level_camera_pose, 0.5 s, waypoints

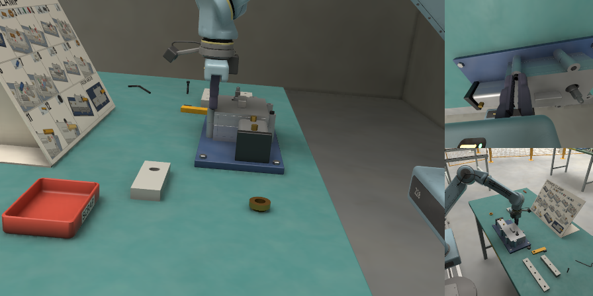R 0 229 990, 0 100 0, -3 0 100, 7. Base. Camera 317, 3 31 95, 100 -8 0
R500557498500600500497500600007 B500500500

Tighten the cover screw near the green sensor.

R499557498500600501464499593022
